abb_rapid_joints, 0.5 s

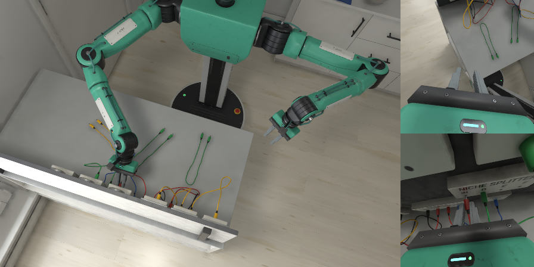R joints 86 32 -100 78 54 -53 61, 819 -194 179, 64 1 -77, 1 -100 0, 12. L joints 115 82 -105 127 99 -73 11, 475 342 322, 27 -29 -92, -57 -82 9, 31. Torso joints 726. Base. Camera 1031 149 1468, -39 -7 -92, -30 95 6
T_ROB_R: MoveAbsJ [86.3,31.9,-99.8,78.2,54.3,-53.4,61.4], vmax, fine, tool0;
T_ROB_R: g_MoveTo 11.9;
T_ROB_L: MoveAbsJ [115.2,82.4,-104.7,126.9,99.4,-73.0,10.9], vmax, fine, tool0;
T_ROB_L: g_MoveTo 30.6;
Set_torso [726.1];
Set_base [0.0,0.0,0.0];

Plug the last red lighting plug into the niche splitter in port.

T_ROB_R: MoveAbsJ [85.9,30.1,-99.2,74.0,55.8,-52.4,58.7], vmax, fine, tool0;
T_ROB_R: g_MoveTo 0.0;
T_ROB_L: MoveAbsJ [115.1,82.2,-104.7,126.6,99.4,-72.9,10.8], vmax, fine, tool0;
Set_base [0.1,0.0,0.0];
